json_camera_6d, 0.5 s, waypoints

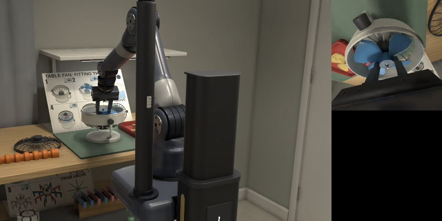R -275 1 1815, -17 77 61, -94 6 -34, 41. Base. Camera 1416, 3 -97 -24
{"arm": {"position": [-0.275, 0.001, 1.815], "rotation": [0.294, 0.636, -0.713, -0.940, 0.057, -0.336], "gripper": 0.041}, "base": [0.000, 0.000, 0.000]}

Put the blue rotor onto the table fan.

{"arm": {"position": [-0.275, 0.002, 1.815], "rotation": [0.294, 0.629, -0.719, -0.940, 0.055, -0.337], "gripper": 0.057}, "base": [0.000, 0.000, 0.000]}
